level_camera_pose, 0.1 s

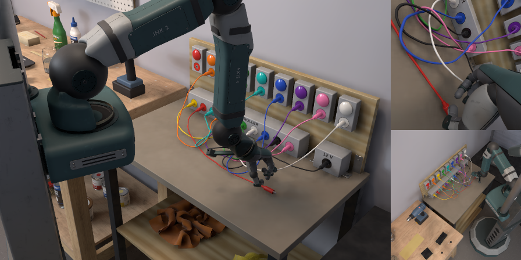R 198 775 1014, 29 93 -24, 64 0 77, 7, tips 18 31 106, 18 63 108, 6 44 74. Base. Camera 1656, 0 51 86, 100 1 0
R549694503529593476564500577007t500500500i500500500m500500500 B500500500

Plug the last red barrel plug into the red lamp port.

R549698504529593476564500577007i500499500m500500499
